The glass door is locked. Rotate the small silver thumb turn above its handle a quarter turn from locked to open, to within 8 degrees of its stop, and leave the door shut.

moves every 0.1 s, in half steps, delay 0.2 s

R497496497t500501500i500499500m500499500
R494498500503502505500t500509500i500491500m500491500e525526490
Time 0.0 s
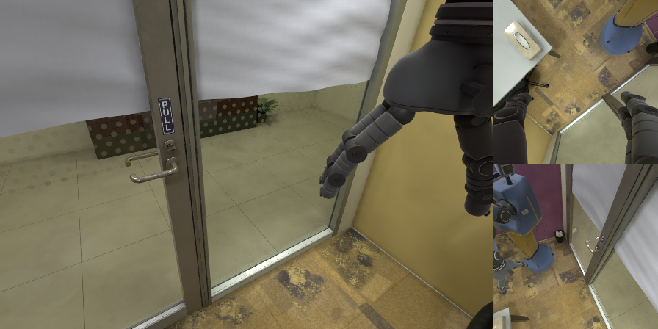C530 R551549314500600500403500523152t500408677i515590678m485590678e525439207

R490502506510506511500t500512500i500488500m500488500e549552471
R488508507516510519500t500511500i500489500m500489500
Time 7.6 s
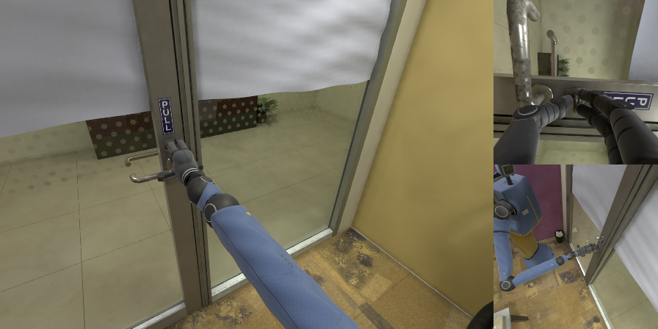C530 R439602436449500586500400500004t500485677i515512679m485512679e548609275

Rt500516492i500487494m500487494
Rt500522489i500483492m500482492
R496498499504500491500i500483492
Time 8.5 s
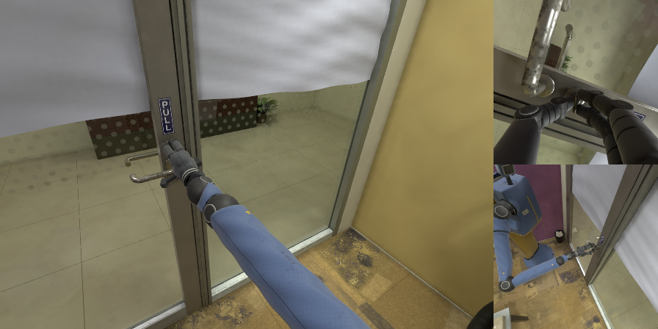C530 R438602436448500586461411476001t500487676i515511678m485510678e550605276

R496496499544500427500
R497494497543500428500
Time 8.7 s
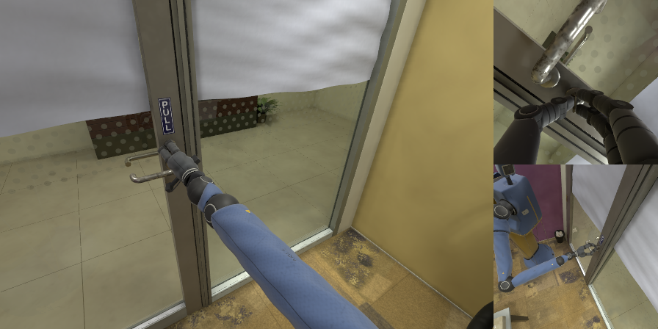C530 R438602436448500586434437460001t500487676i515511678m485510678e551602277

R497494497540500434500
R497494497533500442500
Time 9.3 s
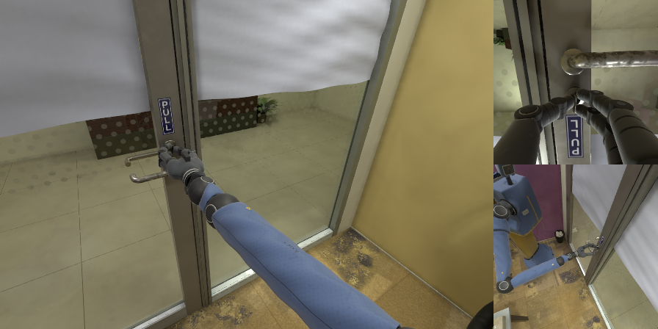C530 R439602436448500585415496448001t500487676i515511678m485509678e553596278

hold
hold
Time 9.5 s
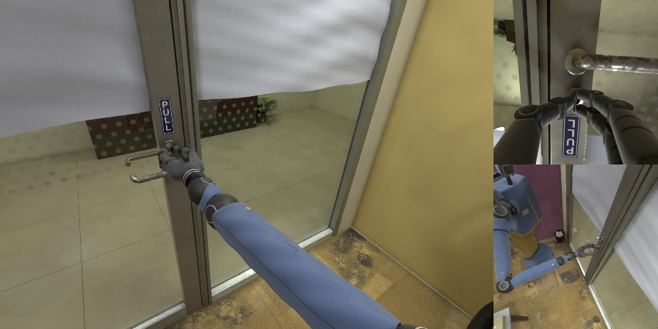C530 R439602436448500585415502448001t500487676i515510678m485509678e553595278

R495492497500500500500t500516493i500487495m500488495
Rt500506498i500495499m500496499
Rt500499500i500501500m500501500
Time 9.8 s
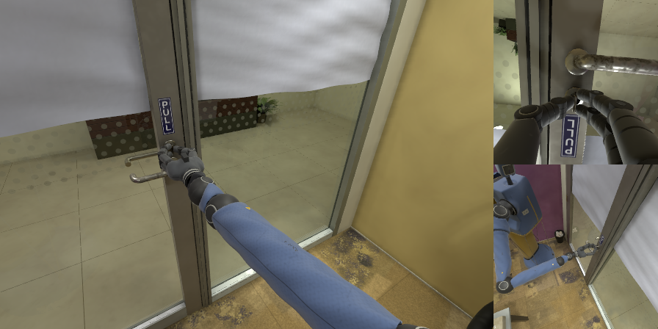C530 R439602436448500585415503448001t500486676i515511678m485509678e553595278

Rt500498500i500502500m500502500
Rt500497499i500503499m500503499
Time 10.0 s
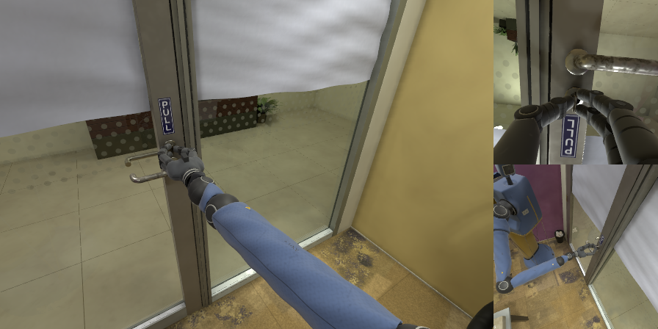C530 R439602436448500585415503448002t500486677i515511679m485510678e553595278

Rt500497499i500505500m500505500
Rt500491499i500510500m500511500
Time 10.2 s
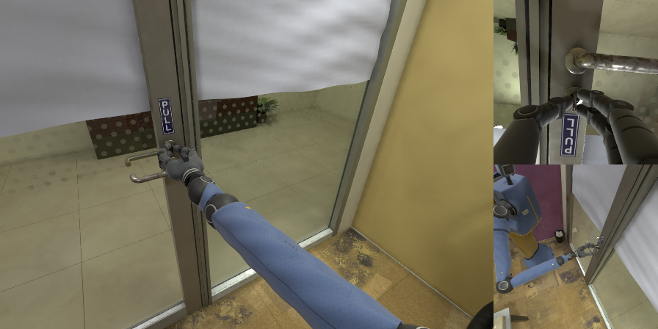C530 R439601436448500585415503448006t500483677i515512678m485511678e553595279

Rt500490500i500509500
Rt500495500
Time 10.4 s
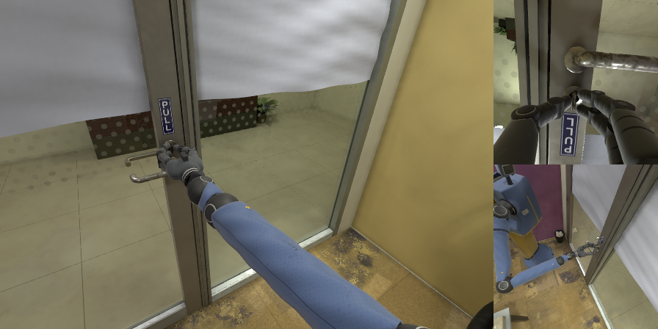C530 R438601436448500585415502448013t500480676i515516678m485515678e553595279

hold
R499498498t500502500
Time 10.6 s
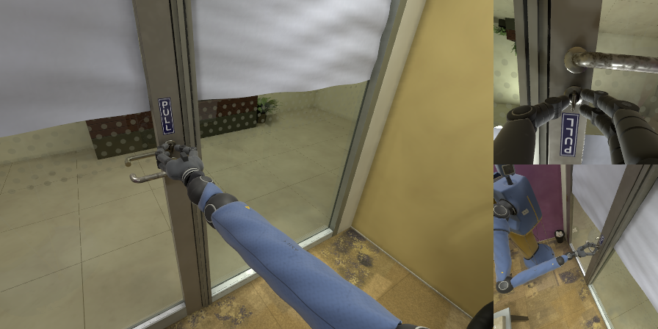C530 R438602436448500585415502448025t500474676i515521678m485521678e553595279

R503498488
R510496476
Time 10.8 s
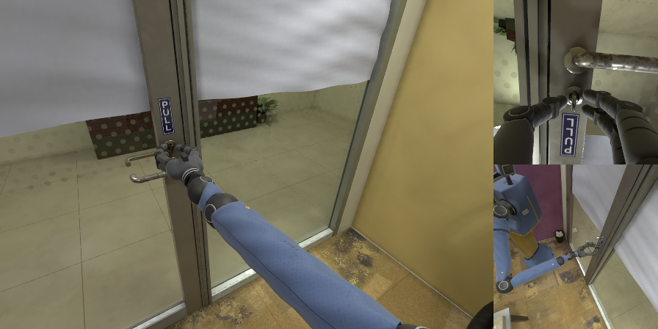C530 R439602436448500585415502448025t500475676i515522678m485522678e553595279

R524496456
R534498439
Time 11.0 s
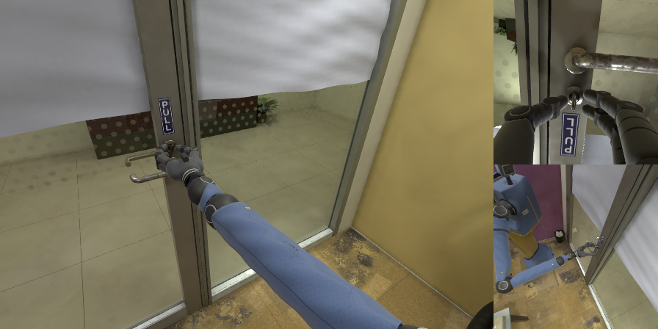C530 R439602434448500585415502448024t500475676i515522678m485522678e554594276

R539496427
R540496426
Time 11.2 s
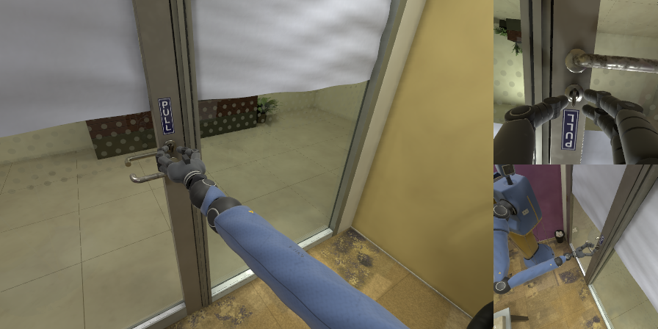C530 R444602427448500586414502448024t500476676i515522678m485522678e558592269

R532498438
R524498455
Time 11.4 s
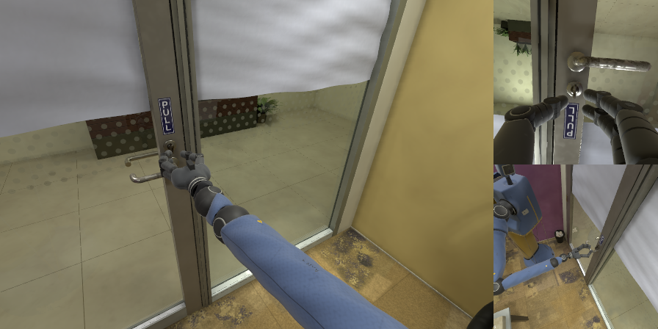C530 R449602419448500586414502448024t500476676i515522678m485522678e561590260

R510500476e511484474
hold
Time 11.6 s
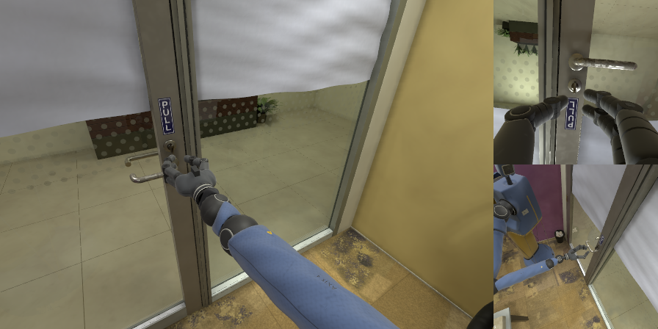C530 R452602413448500586414502448024t500476676i515522678m485522678e563587255

hold
hold
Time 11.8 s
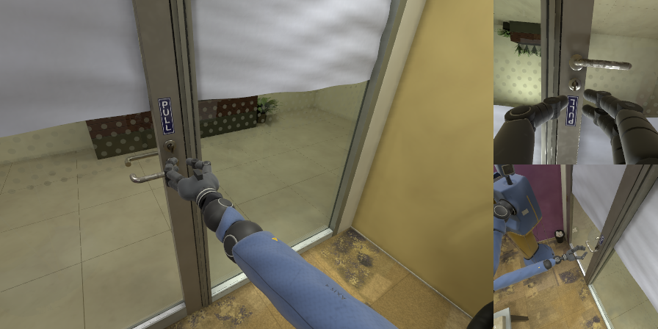C530 R453602412448500586414502448024t500476676i515522678m485522678e564586254

hold
R499496498
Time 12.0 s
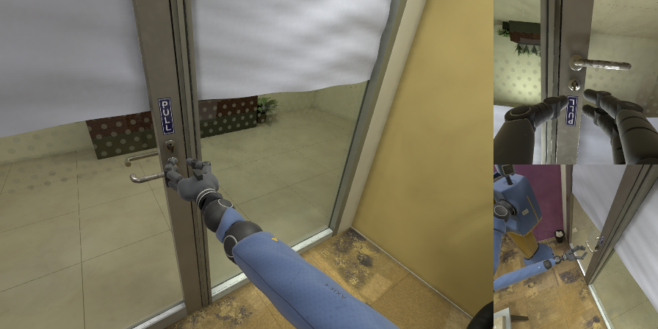C530 R453602413448500586415502448024t500476676i515522678m485522678e564586254

hold
hold
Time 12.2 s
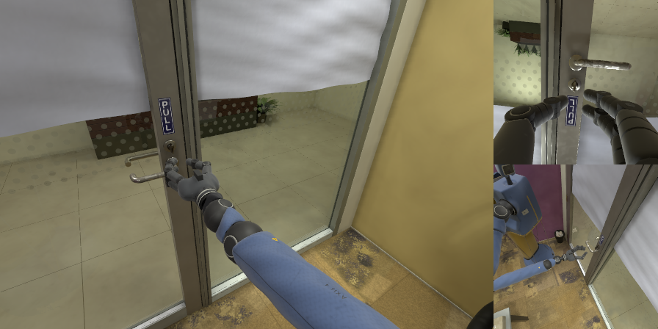C530 R453602413448500585415502448024t500476676i515522678m485522678e564586254

hold
hold
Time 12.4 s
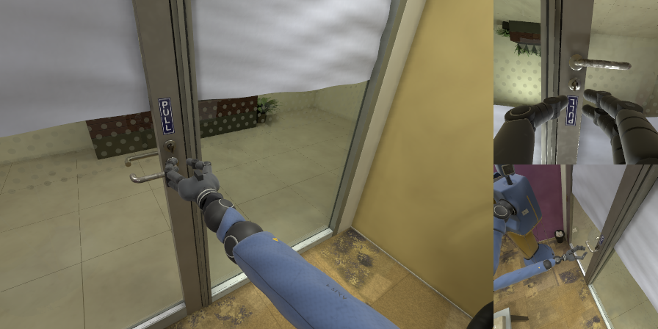C530 R453602413448500585415502448024t500476676i515522678m485522678e564586254

hold
hold
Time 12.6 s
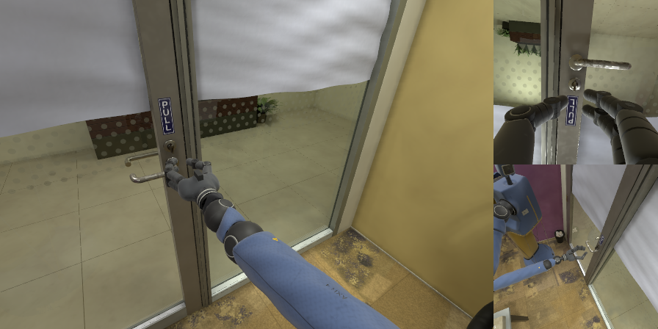C530 R453602413448500585415502448024t500476676i515522678m485522678e564586254

hold
hold
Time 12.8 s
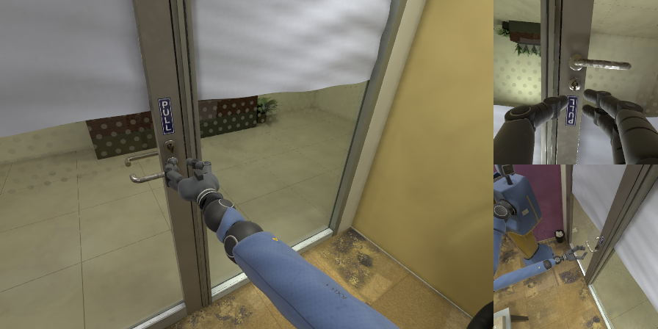C530 R453602413448500585415502448024t500476676i515522678m485522678e564586254

hold
hold
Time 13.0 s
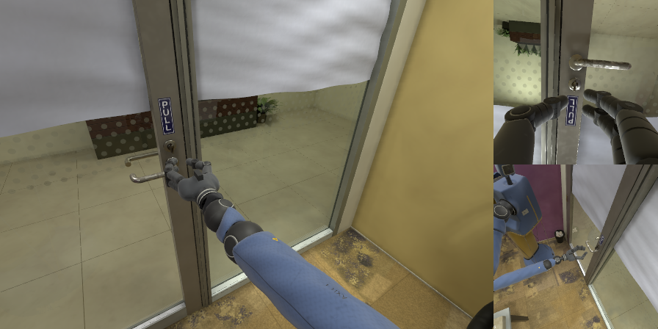C530 R453602413448500585415502448024t500476676i515522678m485522678e564586254

done
